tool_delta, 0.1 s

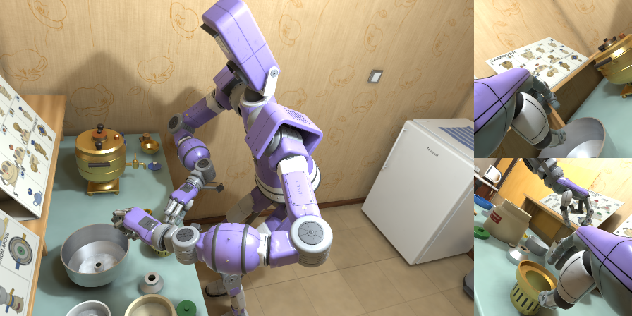R -82 820 779, -28 82 -51, -39 -58 -72, 44, tips 15 17 124, 23 77 125, 6 76 125, -10 40 66. L -197 707 630, -58 77 28, 69 64 -34, 34, tips 15 -23 124, 24 -71 125, 6 -71 125, -10 -40 66. Base. Camera 909, 9 56 83, 99 -16 0

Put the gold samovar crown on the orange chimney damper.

R500495507500500500501t500500501i500500501m500501500r500500500 L500500500500500500499t500500500i500500500m500499500r500500500 B500500500
